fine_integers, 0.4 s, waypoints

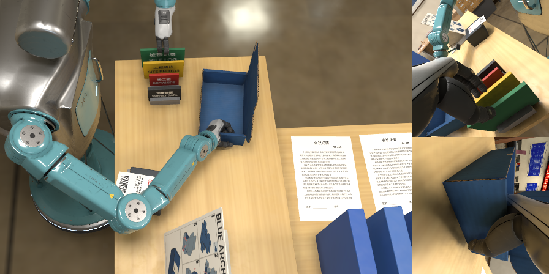R 580 -13 22, 64 3 -77, -3 100 2, 9, tips 13 32 125, 20 56 125, 5 56 125. L 326 245 144, -1 0 -100, -20 98 0, 30, tips 15 -24 125, 22 -69 125, 4 -69 126. Base. Camera 476 -663 1453, 2 41 -91, 99 10 6
57982,-1316,2241,-245,24489,349,874,1316,3225,12494,2007,5566,12546,548,5631,12496,32577,24482,14421,3102,-31212,1,3010,1530,-2417,12460,2162,-6906,12531,379,-6949,12568,0,0,0

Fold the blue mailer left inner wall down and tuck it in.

58005,-1292,2253,-253,24484,357,3174,1519,2377,12453,2106,7019,12496,448,6971,12497,32579,24483,14407,3101,-31212,0,3009,1538,-2457,12415,2141,-6849,12513,381,-6944,12572,-3,-13,-2
